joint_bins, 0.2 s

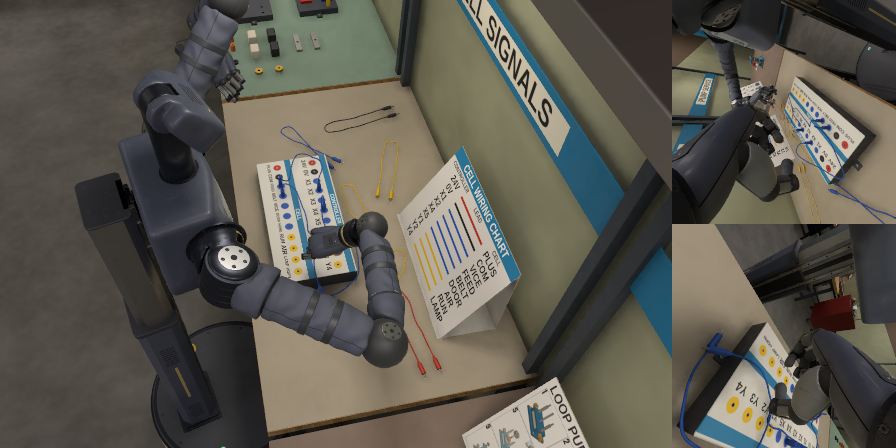R joints 72 46 -88 116 -63 71 63, 333 -70 126, 9 45 -89, -98 19 0, 13, tips 18 27 107, 17 67 107, 7 44 74, -10 40 66, -22 39 59. L joints 140 13 111 113 48 99 -45, 299 420 291, 51 -25 -82, 40 91 -3, 14, tips 18 -27 106, 17 -67 108, 7 -44 74, -10 -41 66, -21 -39 59. Torso joints 753. Base. Camera -10 -879 1385, 26 55 -79, 91 -42 1

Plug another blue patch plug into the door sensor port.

118 130 121 120 118 127 117 36 128 128 128 128 128 128 128 128 128 128 128 128 128 128 128 128 128 128 128 128 128 128 36 128 128 128 128 128 128 128 128 128 128 128 128 128 128 128 128 128 128 128
